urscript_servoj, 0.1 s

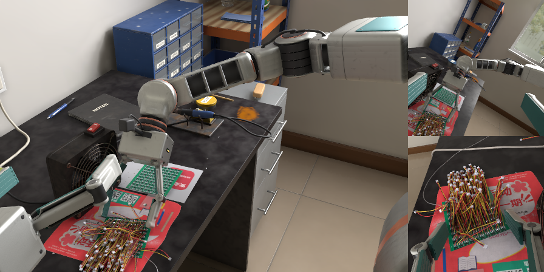R joints 86 20 -89 69 -74 62 -85, 639 50 24, -12 75 -65, 99 15 -1, 93. L joints 41 59 -13 105 -62 74 -64, 565 255 307, 20 -98 -7, -94 -21 28, 144. Torso joints 191. Camera 220 562 629, 36 -76 -54, -90 -43 1
servoj([1.4991, 0.3409, -1.5506, 1.1975, -1.2833, 1.0832, -1.4755]) # right
rq_move(90) # right
servoj([0.7112, 1.0318, -0.2211, 1.8310, -1.0857, 1.2874, -1.1176]) # left
rq_move(0) # left
set_torso([0.191])

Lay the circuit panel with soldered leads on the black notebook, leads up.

servoj([1.4907, 0.3375, -1.5497, 1.1921, -1.2845, 1.0751, -1.4815]) # right
